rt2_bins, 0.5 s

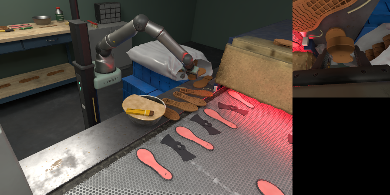R 472 -501 116, 65 12 -75, -18 98 0, 60. Base. Camera -673 -1217 733, 58 61 -53, 74 -67 3

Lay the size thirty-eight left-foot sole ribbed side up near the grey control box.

0 104 115 143 116 135 117 132 128 128 128
